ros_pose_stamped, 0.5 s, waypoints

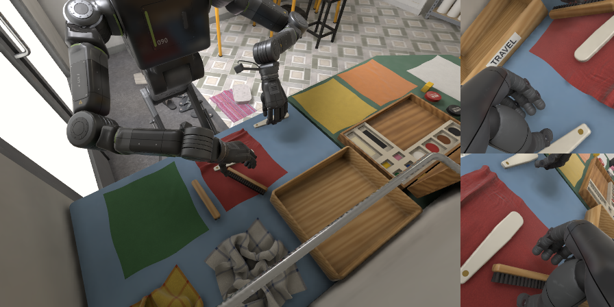R 515 -27 68, 11 1 -99, -11 99 0, 55, tips 15 12 125, 21 82 126, 4 82 125, -13 82 121, -28 84 109. L 395 190 66, 0 0 -100, -97 25 0, 26, tips 15 -26 124, 21 -67 125, 4 -68 125, -13 -68 121, -27 -70 110. Base. Camera 824 -219 663, -50 28 -82, 52 85 -2
right_pose: {position: {x: 0.5150, y: -0.0265, z: 0.0684}, orientation: {x: -0.057, y: 0.997, z: 0.002, w: 0.055}}
right_gripper: {position: 0.0551}
right_thumb: {thumb_x: 0.0151, thumb_y: 0.0118, thumb_z: 0.1246}
right_index: {index_x: 0.0206, index_y: 0.0815, index_z: 0.1259}
right_middle: {middle_x: 0.0038, middle_y: 0.0823, middle_z: 0.1251}
right_ring: {ring_x: -0.0126, ring_y: 0.0822, ring_z: 0.1211}
right_little: {little_x: -0.0277, little_y: 0.0843, little_z: 0.1088}
left_pose: {position: {x: 0.3952, y: 0.1900, z: 0.0662}, orientation: {x: -0.611, y: 0.791, z: 0.001, w: 0.000}}
left_gripper: {position: 0.0263}
left_thumb: {thumb_x: 0.0148, thumb_y: -0.0263, thumb_z: 0.1244}
left_index: {index_x: 0.0208, index_y: -0.0674, index_z: 0.1255}
left_middle: {middle_x: 0.0038, middle_y: -0.0677, middle_z: 0.1252}
left_ring: {ring_x: -0.0129, ring_y: -0.0684, ring_z: 0.1213}
left_little: {little_x: -0.0275, little_y: -0.0696, little_z: 0.1095}
base: {forward: 0.0000, left: 0.0000, turn_left: 0.000}

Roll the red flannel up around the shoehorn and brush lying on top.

right_pose: {position: {x: 0.5433, y: -0.0072, z: 0.0538}, orientation: {x: -0.221, y: 0.973, z: 0.015, w: 0.067}}
right_gripper: {position: 0.0549}
right_thumb: {thumb_x: 0.0152, thumb_y: 0.0121, thumb_z: 0.1246}
right_index: {index_x: 0.0206, index_y: 0.0817, index_z: 0.1259}
right_middle: {middle_x: 0.0039, middle_y: 0.0815, middle_z: 0.1259}
right_ring: {ring_x: -0.0125, ring_y: 0.0824, ring_z: 0.1211}
right_little: {little_x: -0.0276, little_y: 0.0845, little_z: 0.1088}
left_pose: {position: {x: 0.3967, y: 0.2119, z: 0.0719}, orientation: {x: -0.611, y: 0.791, z: 0.001, w: 0.001}}
left_gripper: {position: 0.0261}
left_thumb: {thumb_x: 0.0149, thumb_y: -0.0260, thumb_z: 0.1245}
left_index: {index_x: 0.0212, index_y: -0.0673, index_z: 0.1255}
left_middle: {middle_x: 0.0038, middle_y: -0.0672, middle_z: 0.1251}
left_ring: {ring_x: -0.0129, ring_y: -0.0683, ring_z: 0.1214}
left_little: {little_x: -0.0274, little_y: -0.0694, little_z: 0.1095}
base: {forward: 0.0002, left: -0.0002, turn_left: 0.000}
